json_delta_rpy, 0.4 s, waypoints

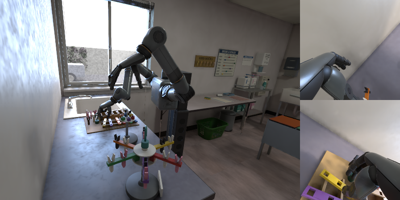R 554 125 76, 8 -1 -100, 100 -4 8, 26, tips 17 25 124, 25 68 125, 6 68 125, -13 40 67. L 441 606 415, 0 0 -100, -100 0 0, 96, tips 17 13 122, 29 -106 123, 6 -107 125, -18 -107 121. Base. Camera 503 1210 535, -25 -93 -28, -97 25 6

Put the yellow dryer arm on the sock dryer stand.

{"right": {"position": {"x": -0.7, "y": 0.6, "z": -31.5}, "rotation": {"roll": -0.3, "pitch": 0.2, "yaw": -0.2}, "thumb": {"thumb_x": -0.4, "thumb_y": -0.1, "thumb_z": 0.1}, "index": {"index_x": -0.2, "index_y": 0.2, "index_z": 0.0}, "middle": {"middle_x": 0.0, "middle_y": 0.1, "middle_z": 0.1}, "ring": {"ring_x": 0.0, "ring_y": 0.1, "ring_z": 0.3}}, "left": {"position": {"x": -0.3, "y": 0.2, "z": -0.1}}}
